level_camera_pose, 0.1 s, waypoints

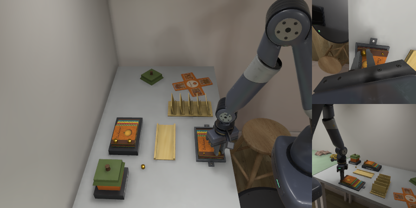R 213 817 631, 0 100 0, -94 0 -34, 16. Base. Camera 869, -3 66 75, 100 5 0
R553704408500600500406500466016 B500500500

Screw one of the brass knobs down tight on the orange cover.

R554705408500600500447500415009
